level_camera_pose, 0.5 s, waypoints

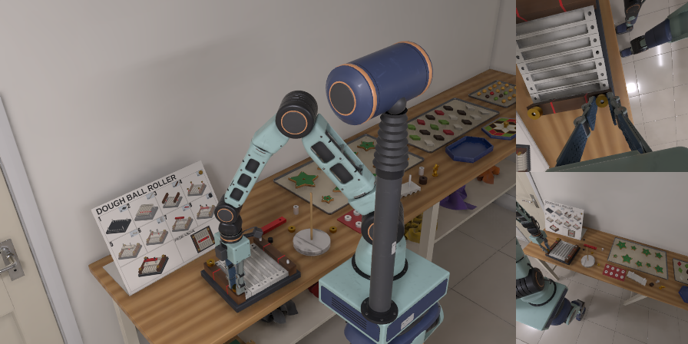R -136 1128 1208, -1 100 0, 64 1 -77, 24. Base. Camera 1210, -3 52 85, 100 6 0
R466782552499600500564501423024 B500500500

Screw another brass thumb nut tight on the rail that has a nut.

R466782552499600500462499408013
